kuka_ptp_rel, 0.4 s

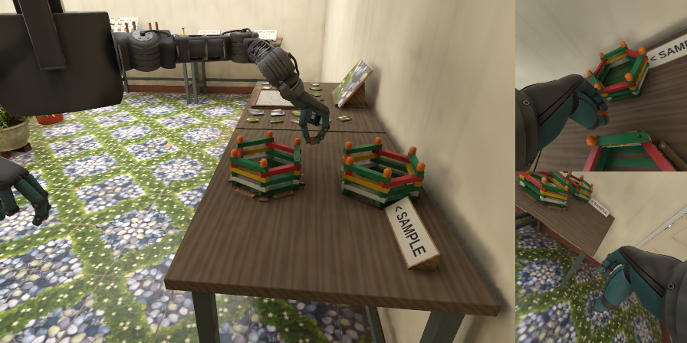R joints 74 39 -69 98 82 -66 -4, 564 -64 953, 0 0 -100, 51 86 0, 61, tips 15 9 125, 23 84 125, 7 84 125, -10 40 66. L joints 63 88 -64 104 52 -90 91, 465 610 935, 0 0 -100, -24 -97 0, 9, tips 16 -34 124, 23 -58 125, 6 -59 126, -10 -42 56. Torso joints 266. Base. Camera 1148 126 1280, -80 37 -48, 42 91 -1

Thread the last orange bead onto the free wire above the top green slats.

R: PTP_REL {A1 -0.02, A2 0.01, A3 -0.01, A4 0.07, A5 -0.03, A6 0.02, A7 0.07}
L: PTP_REL {A1 0.14, A2 -4.49, A3 1.22, A4 2.93, A5 -0.97, A6 -4.60, A7 2.65}
L: GRIP(0.0)
